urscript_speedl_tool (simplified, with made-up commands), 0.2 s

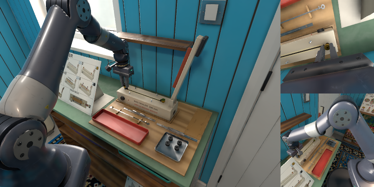R -115 493 768, 0 100 0, -83 0 55, 18. Base. Camera 600, -3 59 81, 100 6 0

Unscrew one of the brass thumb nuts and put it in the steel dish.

speedl(in_tool([0.010, -0.019, -0.052, -0.01, 0.02, 0.16]), a=5)
rq_move(218)
set_base([0.000, 0.000, 0.00])
